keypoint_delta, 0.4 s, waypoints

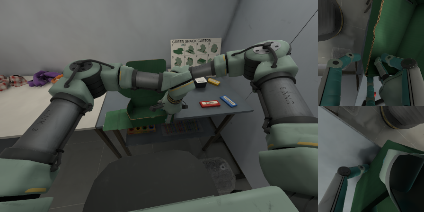R 61 490 430, -8 100 4, -98 -8 -20, 5, tips 0 -13 144, 6 7 143, -6 7 143. L 44 426 354, -11 96 28, -79 -25 56, 61, tips 0 36 146, 31 -18 147, -37 -24 150. Base. Head -8 46. Camera 1304, 0 72 69, 100 0 0

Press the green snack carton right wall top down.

R501505500495499498504500500t500508497i494493496m507492495 L503485500515506489484496511t500500500i500500500m511509496 B500500500
